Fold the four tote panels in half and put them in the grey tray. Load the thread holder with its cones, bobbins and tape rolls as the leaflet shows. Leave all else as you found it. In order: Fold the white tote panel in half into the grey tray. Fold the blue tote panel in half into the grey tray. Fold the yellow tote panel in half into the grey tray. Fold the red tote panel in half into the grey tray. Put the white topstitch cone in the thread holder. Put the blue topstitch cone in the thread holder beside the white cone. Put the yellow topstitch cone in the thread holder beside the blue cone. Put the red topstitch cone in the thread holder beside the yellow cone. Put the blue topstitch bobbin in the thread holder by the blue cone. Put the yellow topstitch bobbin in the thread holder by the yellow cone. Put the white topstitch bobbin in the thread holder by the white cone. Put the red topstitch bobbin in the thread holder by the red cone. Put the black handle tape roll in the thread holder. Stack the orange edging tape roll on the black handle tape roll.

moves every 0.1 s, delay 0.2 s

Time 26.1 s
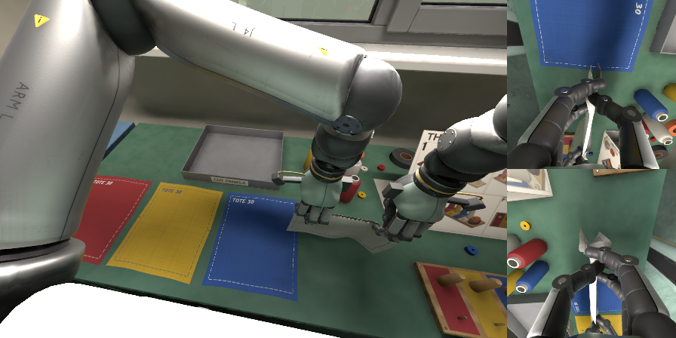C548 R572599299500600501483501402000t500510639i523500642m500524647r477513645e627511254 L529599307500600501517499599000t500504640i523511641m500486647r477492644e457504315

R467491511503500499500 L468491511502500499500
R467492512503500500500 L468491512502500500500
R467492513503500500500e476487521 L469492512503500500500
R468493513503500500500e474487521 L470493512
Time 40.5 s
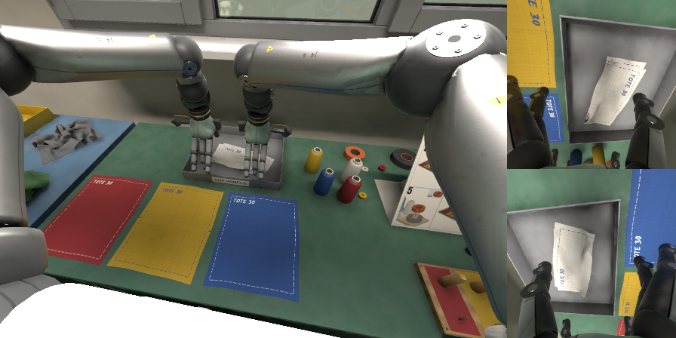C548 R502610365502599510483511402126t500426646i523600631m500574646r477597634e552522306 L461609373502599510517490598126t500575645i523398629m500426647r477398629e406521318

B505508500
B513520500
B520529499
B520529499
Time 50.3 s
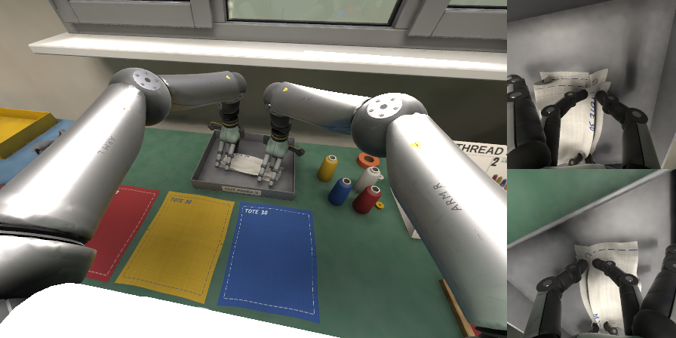C548 R520637376499600499453498412003t500487645i523603629m500508647r477602629e551544311 L478636396500600499539501592010t500515645i523401632m500487647r477397629e447542331

Rt500505500m500494500 Lt500492497i500498498m500514494r500503502
Rm500499500 L500503498t500483492i500501500m500526486r500506505
Rt500505498i500499501m500491496r500499501 Lt500477489i500504503m500533480r500506505
Rt500515493i500495504m500477488r500496503 Li500505504m500527483r500506505
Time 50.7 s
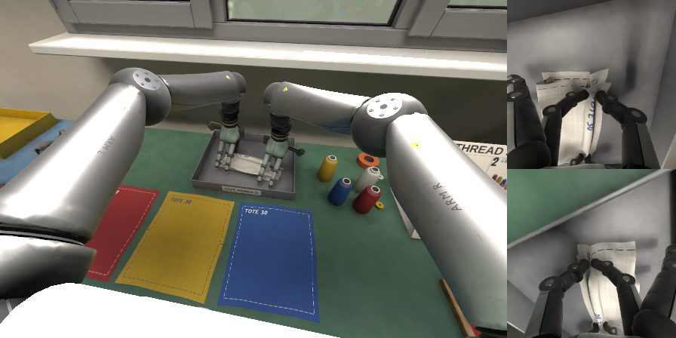C548 R520637376499600499453498412000t500488646i523603629m500506648r477602629e551544311 L478636396500600499539501592000t500512644i523403634m500494644r477400631e447542331

R501502498t500522488i500494505m500466478r500494505 Li500504503r500506505
Rt500524487i500494505m500464476r500494505 Li500502502r500507505
Ri500494505r500494505 Li500502501r500507504
R501502497i500494505r500494505 Li500502501r500507504
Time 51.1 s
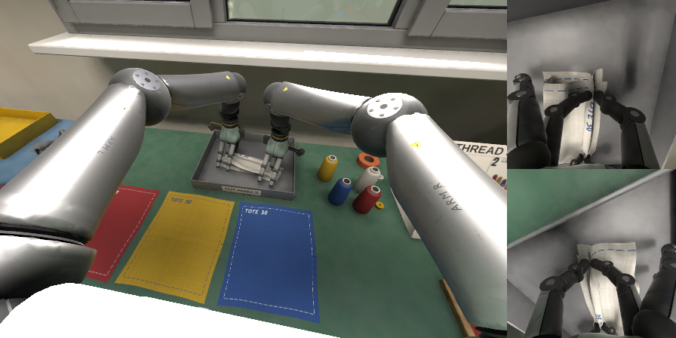C548 R520637376499600499453498411000t500489645i523598633m500506647r477598633e551544311 L478636396500600499539501592000t500512644i523409639m500494644r477407637e447542331

Ri500493505r500493505 Lr500507504
Ri500493504r500493504 Lr500507504
Ri500493504r500493504 L499502498r500507504
Ri500493504r500493504 Lr500507503
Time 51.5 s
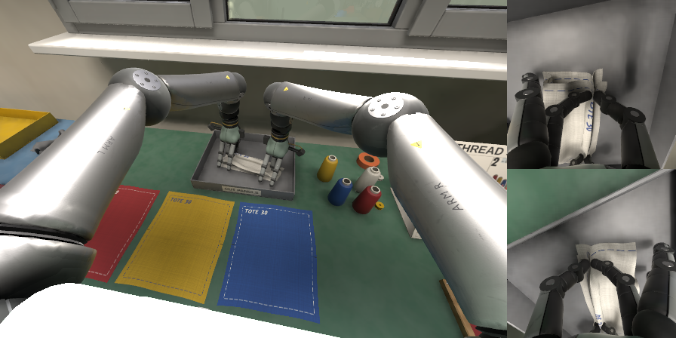C548 R520637376499600499453499411000t500489645i523590639m500506647r477590639e552544311 L478636396500600499539501592000t500512644i523415643m500494644r477415641e447542331

Ri500493504r500493504
R501503498i500493504r500493504 L500503498r500503502
Rr500493503 Lr500501501
L500502498
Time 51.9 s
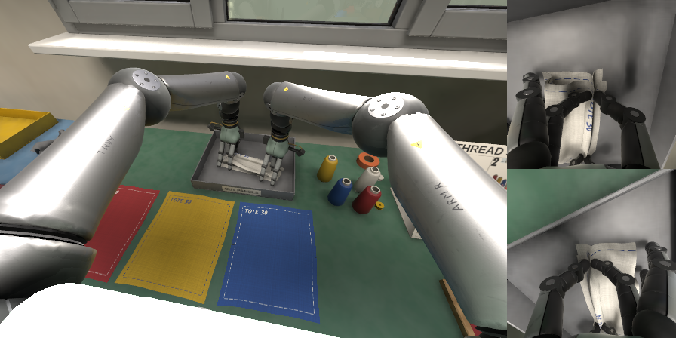C548 R520637376499600499453499412000t500489645i523582643m500506647r477582643e551544311 L478636396500600499539501592000t500511644i523415643m500494644r477422645e447542331

R501502498
Ri500499500
hold
Ri500499500
Ri500499500
hold
R501500497 L499501497
R500497497 L499497496499499500500
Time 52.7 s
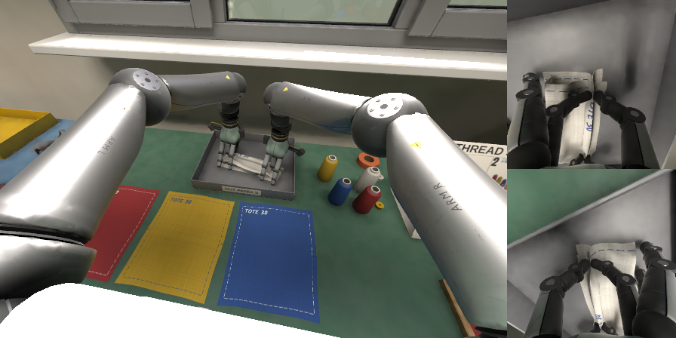C548 R520637376499600499453498411000t500489645i523578645m500506647r477577645e551544311 L478636396500600499539501592000t500512644i523415643m500494644r477422645e447542331

R500493497500499500500 L498493495
R499487496501498500500 L498487494500499500500
R499483495501497500500 L497483492501498500500
R499482494501497500500 L497482490
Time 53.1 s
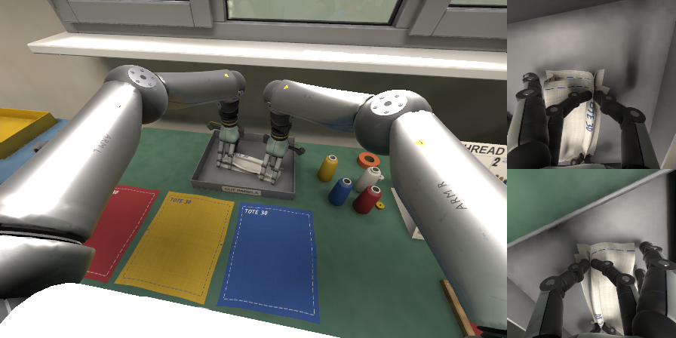C548 R520634375500600499455499411000t500489645i523577645m500506647r477577645e553541310 L477634394500600498538502593000t500512644i523415643m500494644r477422645e444539330

R498482494500497500500 L497482490500499500500
R498483494500497500500 L497483490500498500500
R498484494500497500500 L496484489500497500500
R499484493500496500500 L496484488500497500500
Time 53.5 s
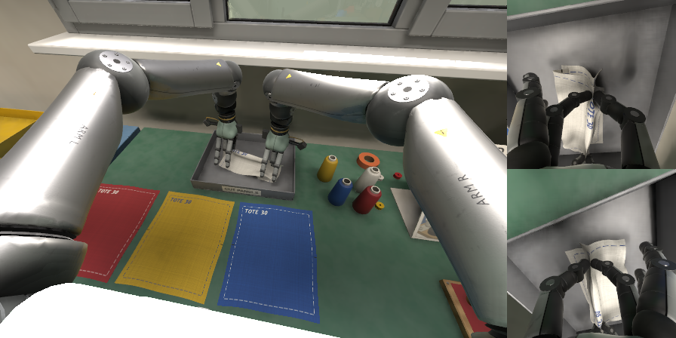C548 R518627373500600500459500409000t500489645i523577645m500506647r477577645e555536310 L475626391500600499535501594000t500512644i523415643m500494644r477422645e438533329

R498484492500495500500 L496484487500497500500
R498485492500495500500 L496485486499496500500
R497486492500495500500e499486496 L496485486499496500500
R498487491500495500500e499485496 L496486485500496501500
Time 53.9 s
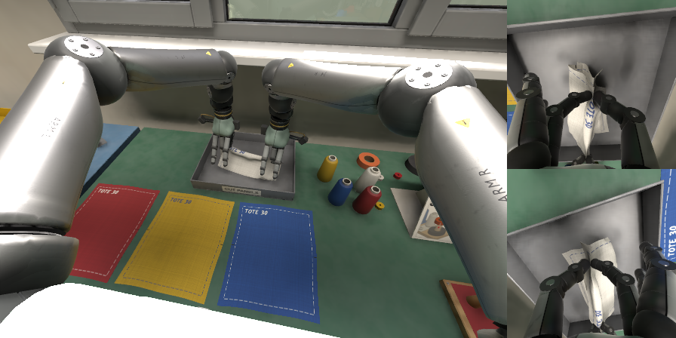C548 R517620371500600500466500406000t500489645i523577645m500506647r477577645e557531309 L473620386500600499530501595000t500512644i523415643m500494644r477422645e431529328

R498486490500495500500e500487496 L496486485500496500500
R498486491500495500500 L496487485500496500500e491487494
R498487491500495500500 L495487485500496500500e492484493
R498487491500495500500 L496487485499496500500
